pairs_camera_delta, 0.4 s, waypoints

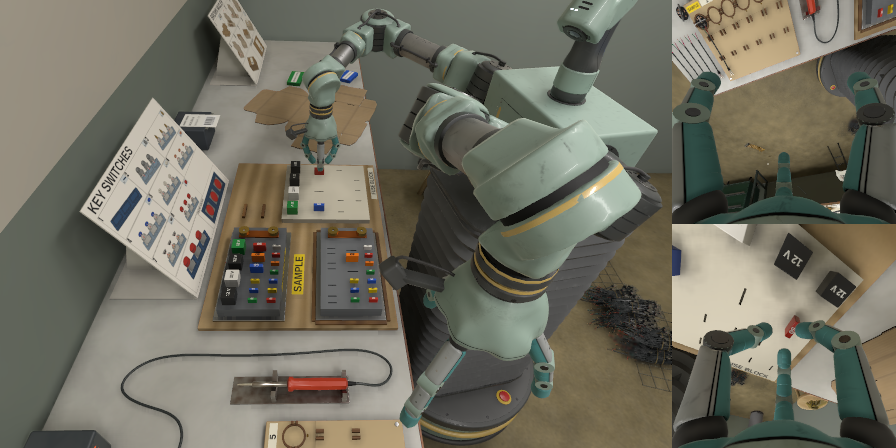R -45 -179 1147, -4 72 69, -3 -69 72, 32, tips 0 -24 146, 21 12 146, -20 12 146. L 133 148 429, -3 72 70, -21 -69 70, 142, tips 0 82 147, 71 -41 147, -71 -41 147. Base. Camera 754, 4 -72 -70

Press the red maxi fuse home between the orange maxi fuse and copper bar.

R: position x=-4 y=-1 z=+22 rotation rx=+0.3 ry=+0.0 rz=+0.1 grip=-1 thumb thumb_x=+0 thumb_y=+0 thumb_z=+0 index index_x=+0 index_y=+0 index_z=+0 middle middle_x=+0 middle_y=+0 middle_z=+0 | L: position x=+0 y=+0 z=+0 | base forward=+0 left=+0 turn_left=+0.0
